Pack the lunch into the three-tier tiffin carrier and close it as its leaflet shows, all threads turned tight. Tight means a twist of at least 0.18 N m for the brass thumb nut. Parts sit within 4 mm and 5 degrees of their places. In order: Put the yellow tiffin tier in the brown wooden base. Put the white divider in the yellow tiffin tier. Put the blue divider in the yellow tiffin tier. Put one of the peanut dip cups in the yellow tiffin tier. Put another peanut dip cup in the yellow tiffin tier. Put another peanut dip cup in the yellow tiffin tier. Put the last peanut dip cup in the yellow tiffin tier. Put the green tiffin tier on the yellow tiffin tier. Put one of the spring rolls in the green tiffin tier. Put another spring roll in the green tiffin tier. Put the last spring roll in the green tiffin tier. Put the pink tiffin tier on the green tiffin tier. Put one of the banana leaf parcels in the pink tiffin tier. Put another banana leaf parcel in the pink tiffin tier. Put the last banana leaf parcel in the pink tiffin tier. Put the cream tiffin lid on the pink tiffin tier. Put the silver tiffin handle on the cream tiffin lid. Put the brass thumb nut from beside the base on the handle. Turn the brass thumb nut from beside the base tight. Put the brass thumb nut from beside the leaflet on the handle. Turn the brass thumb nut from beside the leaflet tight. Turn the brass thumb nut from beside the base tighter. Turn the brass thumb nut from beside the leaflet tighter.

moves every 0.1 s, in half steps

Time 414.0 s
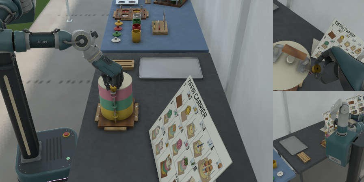C535 R477662498501600502598499482010t509529625i521562626m506545569r490542561l479541556e372604482

Ri495489496
Rt509513496
Rt503498500i498502500
Rt501495500i500505500
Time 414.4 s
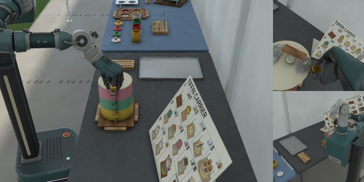C535 R477662498501600502598499482013t515527625i515565626m506545569r490542561l479541556e372604482

Rt498496500i501505500
Rt494498500i506502500
Rt487503500i511498500
Rt485507500i514493500
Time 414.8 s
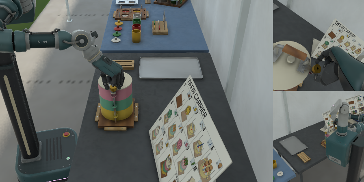C535 R477662498501600502598499482016t506525625i524567626m506545569r490542561l479541556e372604482

Rt489508500i510492500
Rt497509499i503491499
Rt506512499i496489498
Rt510513498i493487496
